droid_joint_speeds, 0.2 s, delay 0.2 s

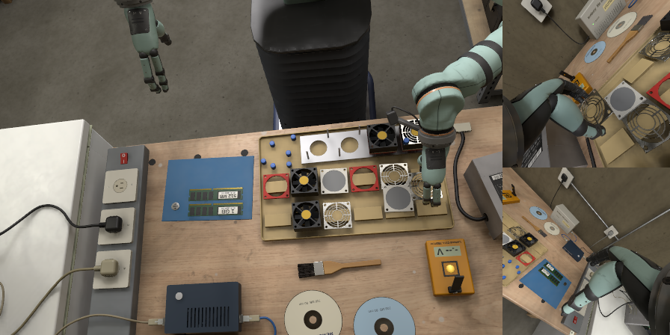R joints 121 86 -70 114 -118 108 -158, 446 -233 1245, 0 0 -100, 100 0 0, 81, tips 13 -10 103, 18 89 104, 3 90 105. L joints 64 61 -51 102 74 -86 82, 587 235 951, 2 0 -100, -100 -4 -2, 57, tips 13 -4 104, 18 -74 105, 3 -74 105. Torso joints 238. Camera 932 75 1900, -38 -20 -90, -3 98 -20

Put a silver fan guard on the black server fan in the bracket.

[0.00, 0.00, 0.00, 0.00, 0.00, 0.00, 0.00, 0.00, 0.000, 0.000, 0.000, 0.000, 0.000, 0.000, 0.000, 0.000, 0.000, 0.03, 0.01, -0.16, 0.78, 0.11, -0.59, 0.95, 0.48, 0.000, 0.000, 0.000, 0.000, 0.000, 0.000, 0.000, 0.000, 0.000, 0.000]
